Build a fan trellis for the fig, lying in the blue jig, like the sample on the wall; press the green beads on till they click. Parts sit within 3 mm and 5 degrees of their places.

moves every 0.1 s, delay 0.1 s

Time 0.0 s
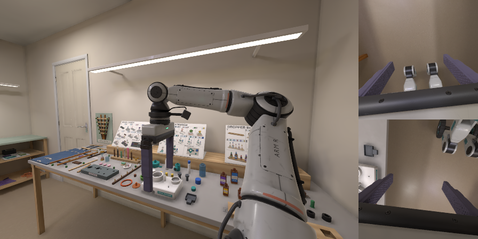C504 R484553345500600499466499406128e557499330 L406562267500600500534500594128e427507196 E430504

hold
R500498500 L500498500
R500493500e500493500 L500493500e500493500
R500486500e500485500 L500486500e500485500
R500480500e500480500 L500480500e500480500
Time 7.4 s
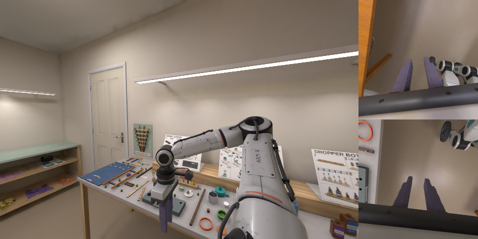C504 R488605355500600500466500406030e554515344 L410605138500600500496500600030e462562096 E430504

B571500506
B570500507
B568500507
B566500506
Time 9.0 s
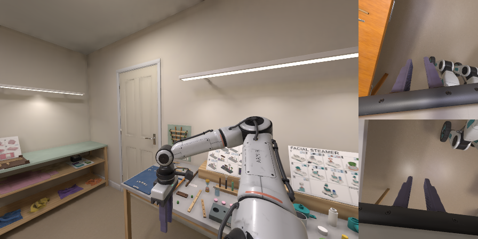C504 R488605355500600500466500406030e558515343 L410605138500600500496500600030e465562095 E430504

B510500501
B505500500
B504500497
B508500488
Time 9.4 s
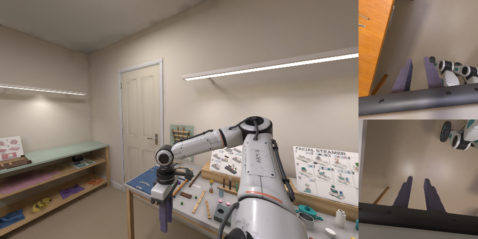C504 R488605355500600500466500406030e558515343 L410605138500600500496500600030e465562095 E430504

B516500477
R500501501 B525500466
L498500501 B533499457
B539498448
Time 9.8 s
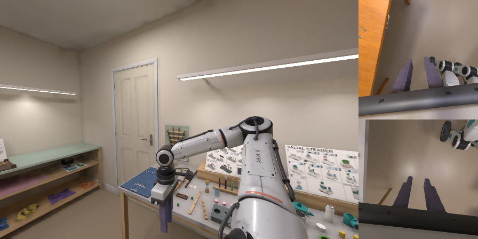C504 R488605355500600500466500406030e559515343 L410605138500600500496500600030e461562097 E430504

R500500501 B543497440
L500500501 B548497433
L500500501 B552497428
B554496425
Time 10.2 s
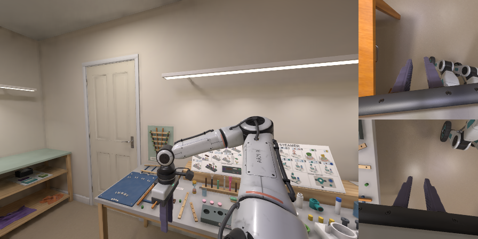C504 R488605355500600500466500406030e559515343 L409605139500600500496500600030e459562098 E430504

R500501500 L499500501 B556496423
B556496422
B555496423
B554496425
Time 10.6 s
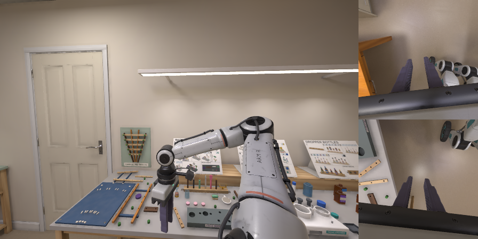C504 R488605355500600500466500406030e560515343 L409605139500600500496500600030e459561098 E430504

B551497429
B547497435
B542497442
B536498450
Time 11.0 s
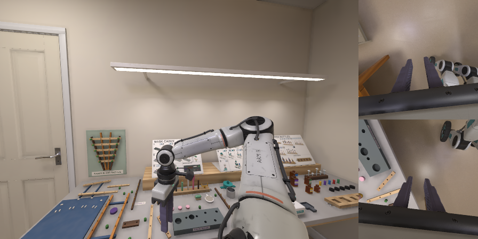C504 R488605355500600500466500406030e559515343 L409605139501600500496500600030e465561095 E430504

L501500500 B529499459
B522500469
R500499499 L502500499 B515500479
B507500490
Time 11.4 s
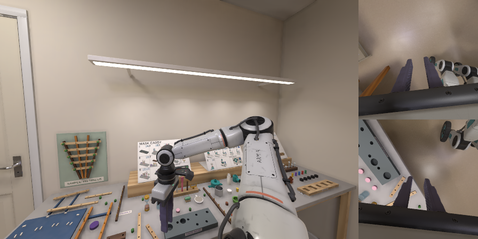C504 R488605355500600500466500406030e559515343 L410605139501600500496500600030e464562095 E430504

R500500500 L501500498 B501500494
B499500488
B500500476
L499499502 B501500464
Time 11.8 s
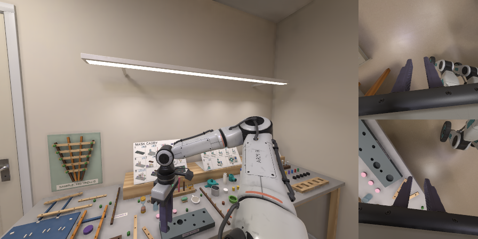C504 R488605355500600500466500406030e558515343 L410605138500600500496500600030e466562095 E430504

B501500454
R501500500 B500500445
L500500500 B500500437
R501500500 B500500431
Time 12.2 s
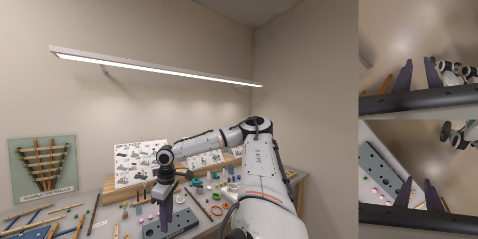C504 R488605355500600500466500406030e562515342 L410605139500600500496500600030e462562096 E430504

B500500426
L500500501 B500500423
B500500423
B500500424
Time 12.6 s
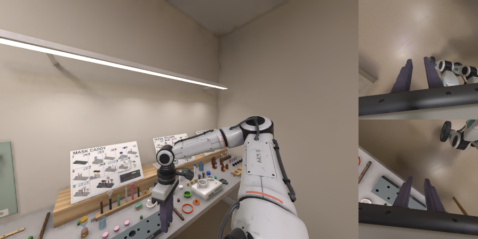C504 R488605355500600500466500406030e562515341 L409605139500600500496500600030e461561096 E430504

B500500426
B500500430
B500500436
B500500444
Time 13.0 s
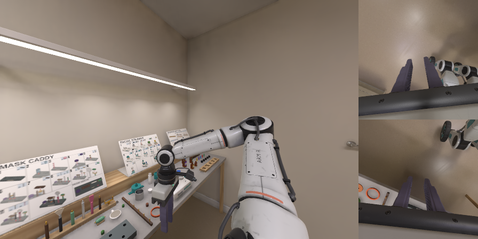C504 R488605355500600500466500406030e562515342 L409605139500600500496500600030e462561096 E430504

L500500499 B500500453
B500500463
B500500473
R499499500 B500500485
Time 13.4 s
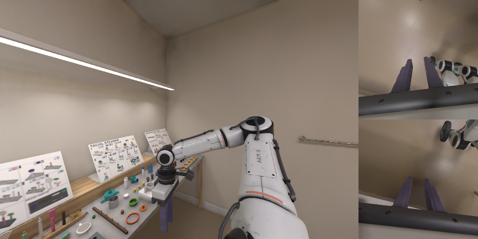C504 R488605355500600500466500406030e560515342 L410605139500600500496500600030e464562095 E430504

L501500499
R499500499
hold
hold
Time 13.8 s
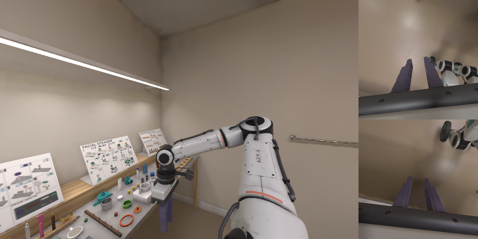C504 R488605355500600500466500406030e558515343 L410605138500600500496500600030e466562095 E430504

hold
E505503
E523515
E552534
E586557
